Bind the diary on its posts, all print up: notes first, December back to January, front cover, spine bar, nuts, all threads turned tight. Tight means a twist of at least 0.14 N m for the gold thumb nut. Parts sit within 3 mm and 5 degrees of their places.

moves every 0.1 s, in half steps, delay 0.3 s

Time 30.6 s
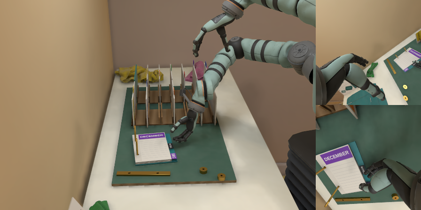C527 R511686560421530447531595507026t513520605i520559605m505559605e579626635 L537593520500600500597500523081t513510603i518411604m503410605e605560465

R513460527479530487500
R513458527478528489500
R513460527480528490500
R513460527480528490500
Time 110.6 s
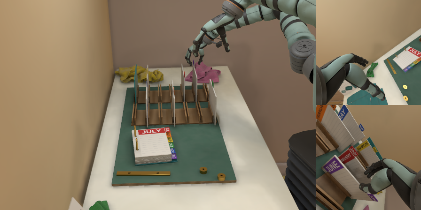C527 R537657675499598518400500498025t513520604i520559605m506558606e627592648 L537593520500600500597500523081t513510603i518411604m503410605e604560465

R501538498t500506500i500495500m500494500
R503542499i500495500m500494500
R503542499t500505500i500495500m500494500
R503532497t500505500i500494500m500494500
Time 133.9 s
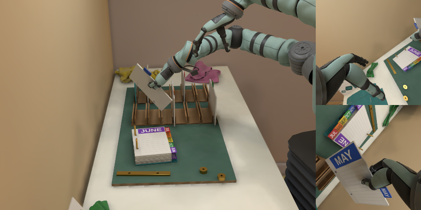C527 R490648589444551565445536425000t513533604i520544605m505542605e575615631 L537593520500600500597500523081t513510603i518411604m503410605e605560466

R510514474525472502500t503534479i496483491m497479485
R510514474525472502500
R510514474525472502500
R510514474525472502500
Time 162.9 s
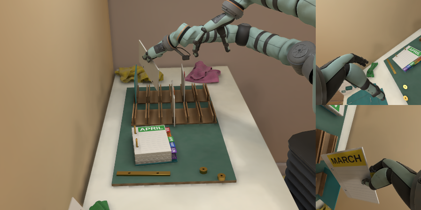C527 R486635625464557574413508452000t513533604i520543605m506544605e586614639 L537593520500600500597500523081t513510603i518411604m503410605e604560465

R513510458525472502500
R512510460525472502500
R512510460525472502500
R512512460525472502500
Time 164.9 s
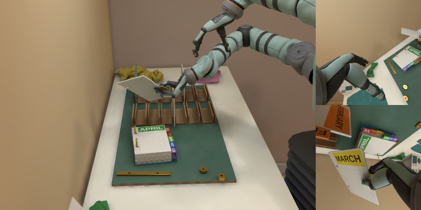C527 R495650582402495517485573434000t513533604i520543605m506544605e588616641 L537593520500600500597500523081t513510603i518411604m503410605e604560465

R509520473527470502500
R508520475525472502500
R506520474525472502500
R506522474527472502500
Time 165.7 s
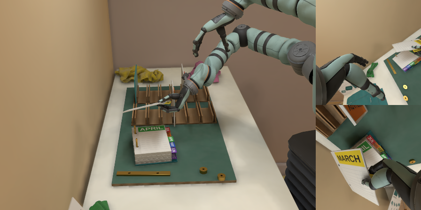C527 R497660569404494472505594466000t513533604i520543605m506544605e584615639 L537593520500600500597500523081t513510603i518411604m503410605e604560465

R505518483525474502500
R504516484523476501500
R503512488517482500500
R504506491512488503500
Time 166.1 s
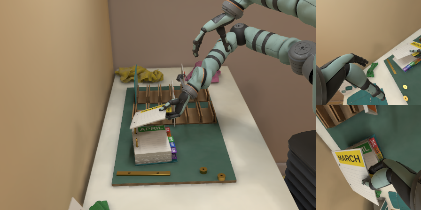C527 R498666564414502449509599488000t513533604i520543605m506544605e580612635 L537593520500600500597500523081t513510603i518411604m503410605e604560465

R504500495506494502500
hold
R503496499
hold
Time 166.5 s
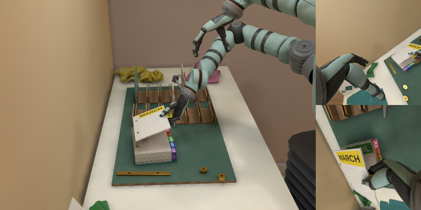C527 R498669561420507440508600500000t513533604i520543605m506544605e578610633 L536593520500600500597500523081t513510603i518411604m503410605e604560465

R503498497
R501504496500500504500
R501512496501500509500
R501520496502502512500
R502522494501502513500
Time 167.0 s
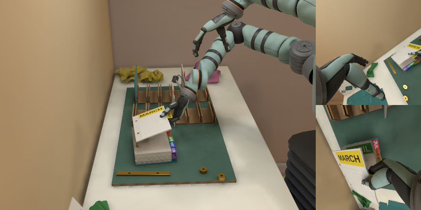C527 R499670561421507439508600501000t513533604i520543605m506544605e578610633 L537593520500600500597500523081t513510603i518411604m503410605e604560465

R501518496500502511500
R503514499499500508500
R501510498
R501510498
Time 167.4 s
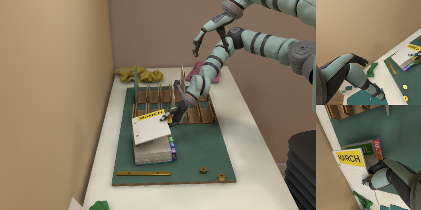C527 R498674561420501440500600502000t513533604i520543605m506544605e578618634 L537593520500600500597500523081t513510603i518411604m503410605e604560465

R501508498501500498500
R501504498502500494500
R501500496501500492500
R503498497502500490500
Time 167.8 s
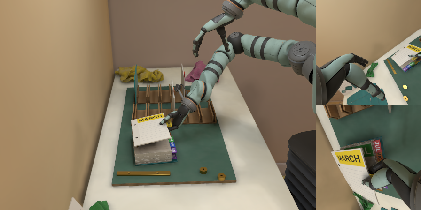C527 R498677561420498440497600501000t513533604i520543605m506544605e578622634 L537593520500600500597500523081t513510603i518411604m503410605e604560465

R503496499
hold
hold
hold
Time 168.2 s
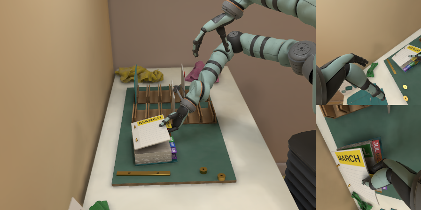C527 R498679560420504440503600502000t513533604i520543605m506544605e576620632 L536593520500600500597500523081t513510603i518411604m503410605e604560465

Rt503520491i497489495m499491495
R503494497t500501500i500499500m500499500
Rt500499500i500501500m500501500
R504494500t500499500i499502500m499501500
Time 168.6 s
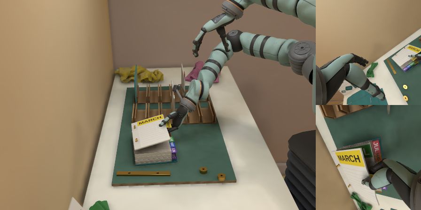C527 R497679561420504440504600502000t513533604i520543605m506544605e576619632 L537593520500600500597500523081t513510603i518411604m503410605e604560466

R506494500t500499499i499502499m500502499
R513492501t500499499i500502499m500503499
R533492503t500492500i500510500m500509500
R552492504t500489500i499515499m499512500
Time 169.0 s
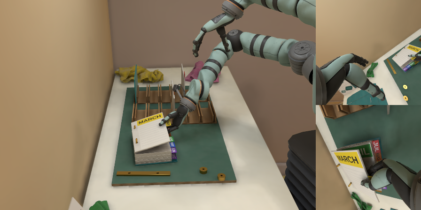C527 R498678561420504440504600502003t513530604i521546606m506546605e576619632 L537593520500600500597500523081t513510603i518411604m503410605e604560465

R566490507498502499500t500492501i499512500
R570486509494506498500i499505500
R550482509487514495500
R524478510480522492500i500498500m500501501
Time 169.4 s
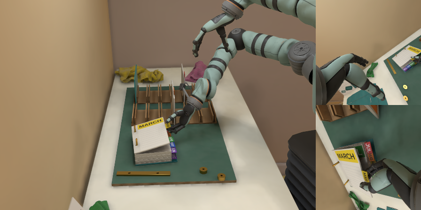C527 R506677562420504440504600502021t513522604i520557605m506555605e580618635 L537593520500600500597500523081t513510603i518411604m503410605e604560465

R509476510477524488500i500499500
R503476510475526488500
R503476508474526490500
R503474510474526490500
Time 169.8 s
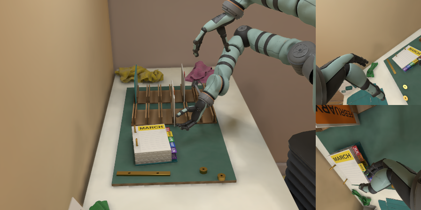C527 R514673565412502452509599488026t513520605i520559605m505559605e587616641 L537593520500600500597500523081t513510603i518411604m503410605e604560465

R503474510474526490500
R503474508476526490500
R503476510477526488500
R503476510475526488500
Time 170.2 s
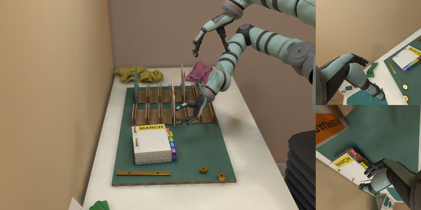C527 R514669568405503468513594469026t513520605i520559605m505559606e589616642 L537593520500600500597500523081t513510603i518411604m503410605e604560465

R501474509474526490500
R501472509476526490500
R503474510476526490500
R502476512475526488500
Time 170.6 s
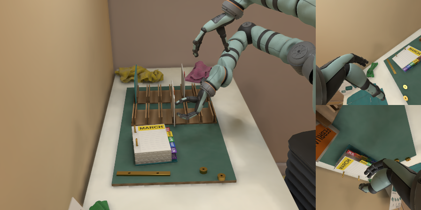C527 R514664571401507487513585449026t513520605i520559605m505559606e591614643 L537593520500600500597500523081t513510603i518411604m503410605e604560465

R502478512475526488500
R501480513476528490500
R501482513476528490500
R500484515477526488500
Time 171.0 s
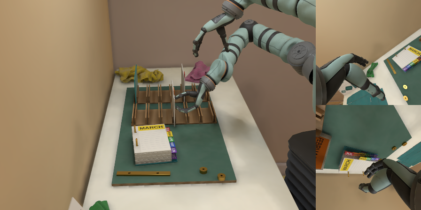C527 R514660574401516505508572432026t513520605i520559605m505559606e592612643 L537593520500600500597500523081t513510603i518411604m503410605e604560465

R500484517474526490500
R499486519474526490500
R501488520477526488500
R500490522477526488500
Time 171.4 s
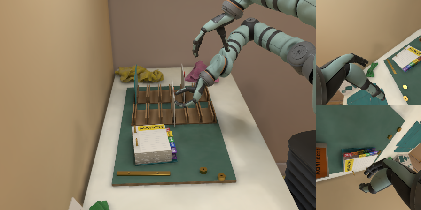C527 R513657578406527521498558419026t513520605i520559605m505559606e593610644 L537593520500600500597500523081t513510603i518411604m503410605e604560465

R500490522474526490500
R500490522474526490500
R499492523476526490500
R499492523477526488500
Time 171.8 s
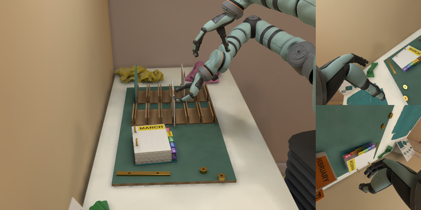C527 R513656583414540533485542411026t513520605i520559605m505559606e595608644 L537593520500600500597500523081t513510603i518411604m503410605e604560465

R499492523475526488500
R497490523476526490500
R499490523476528490500
R499492523475528488500
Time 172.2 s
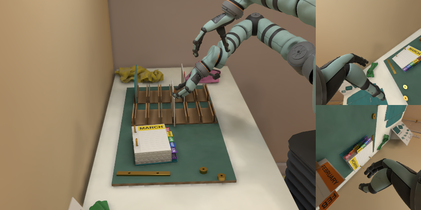C527 R513655589426554540470527408026t513520605i520559605m505559606e598605645 L537593520500600500597500523081t513510603i518411604m503410605e604560465

R499492523475526488500
R499490523476526490500
R499492523476526490500
R498492525477526488500
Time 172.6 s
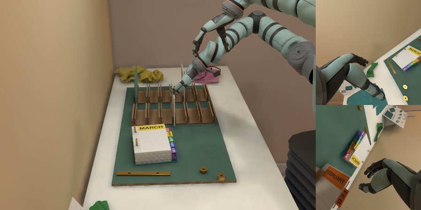C527 R512655594440568542453513413026t513520605i520559605m505559606e600603645 L537593520500600500597500523081t513510603i518411604m503410605e604560465

R498492525475526488500
R498492525474526490500
R498492525476526490500
R498492525477526488500
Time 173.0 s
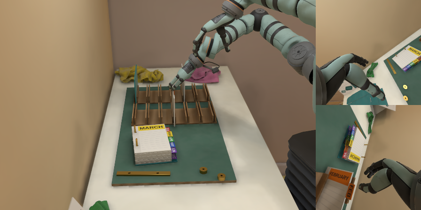C527 R512654600455580539437502423026t513520605i520559605m505559606e601601646 L537593520500600500597500523081t513510603i518411604m503410605e604560465

R500492526477526488500
R500492526476528490500
R498492525474528490500
R498494525475526488500
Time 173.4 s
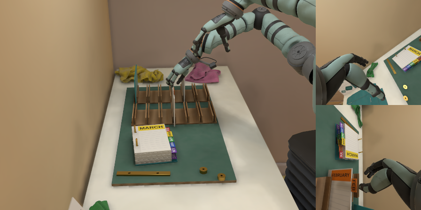C527 R511653606470590530422495437026t513520605i520559605m505559606e603600646 L537593520500600500597500523081t513510603i518411604m503410605e604560465

R500496526477526488500
R500498526476526490500
R498500525476526490500
R498502525477526488500
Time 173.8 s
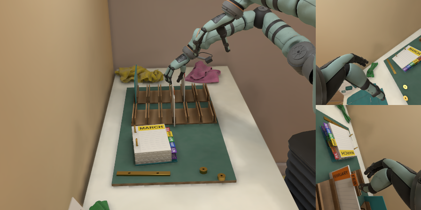C527 R511653611483597516411492456026t513520605i520559605m505559606e604599646 L537593520500600500597500523081t513510603i518411604m503410605e604560465

R501506524475526488500
R502510522476526490500
R500510522478526491500
R501508520480522492500
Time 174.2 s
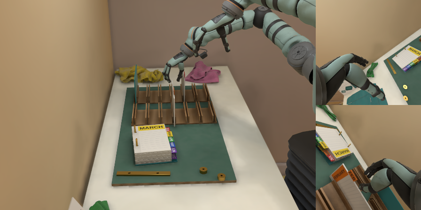C527 R510654617493600500403494476026t513520605i520559605m505559606e605598646 L537593520500600500597500523081t513510603i518411604m503410605e604560465

R501506513483516493500
R503502508490510494500
R503498503496506499500
R503496499500502500500
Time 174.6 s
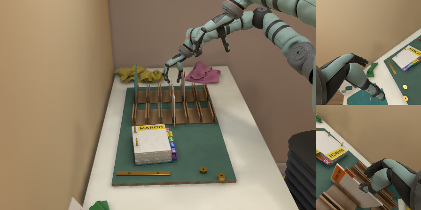C527 R510657621499599484400498494026t513520605i520559605m505559606e604599646 L537593520500600500597500523081t513510603i518411604m503410605e604560465

hold
hold
R503508499t500504500i500498500m500496500
R503520499t500506500i500495500m500494500
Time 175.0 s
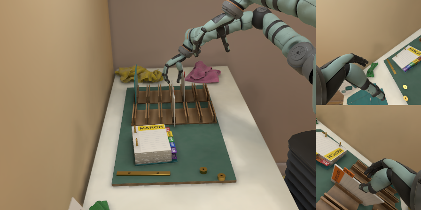C527 R510657622501598481400500498026t513520605i520559605m505559606e604599646 L537593520500600500597500523081t513510603i518411604m503410605e604560465

R503530499t500506500m500494500
R503538499t500505500i500495500m500494500
R503542499t500505500i500495500m500494500
R501540498t500505500i500495500m500494500
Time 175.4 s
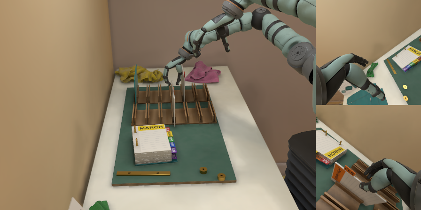C527 R510661622501598481400500498019t513524605i520556605m505555606e604600646 L537593520500600500597500523081t513510603i518411604m503410605e604560465

R503532499t499505500i500495500m500494500
R503520499t499506500i500495500m500494500
R503508499t500506500i500495500m500495499
Rt500501499i500494500m500499499
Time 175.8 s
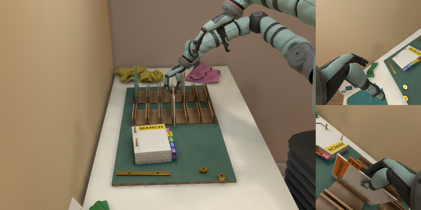C527 R510670622501598481400500498006t513529605i520550605m505548606e602604646 L537593520500600500597500523081t513510603i518411604m503410605e604560465

Rt501509497i499497499m500494497
Rt503525489i497490495m499487493
Rt505537479i496485491m498482489
Rt506539475i496482490m499480487
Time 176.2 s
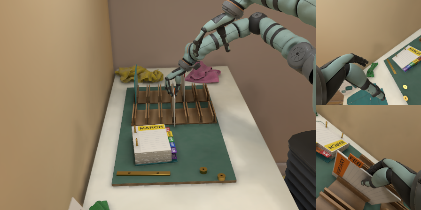C527 R510672622500598481400500498001t513531605i520545606m505545606e601605646 L537592520500600500597500523081t513510603i518411604m503410605e604560465

hold
R503494497
R504482491
R503464482
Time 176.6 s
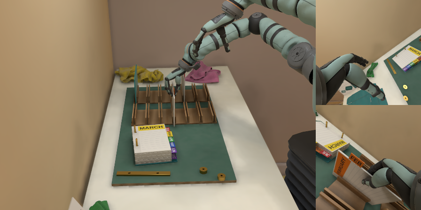C527 R510673622501598481400500498000t513534604i519545605m505544606e601605646 L536593520500600500597500523081t513510603i518411604m503410605e604560465

R503438467
R503416454
R504404448
R504400448
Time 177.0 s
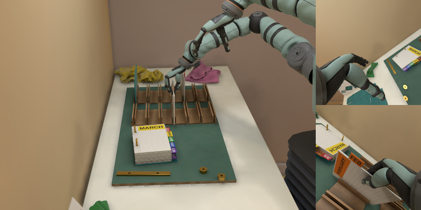C527 R510668619501598481400500498000t513534604i519545605m505545606e602604646 L536593520500600500597500523081t513510603i518411604m503410605e604560465

R502398447
R502402447500498500500
R500418446508492501500e470500488
R499442448516482502500t505536476e457506483
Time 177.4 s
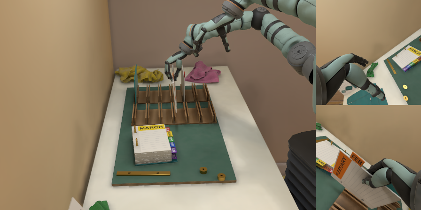C527 R510645607500598481400500498000t513535604i519545605m505545606e602600645 L537593520500600500597500523081t513510603i518411604m503410605e604560465

R496472455521476502500
R496500468523474501500
R495512474525472502500
R495514474525470502500
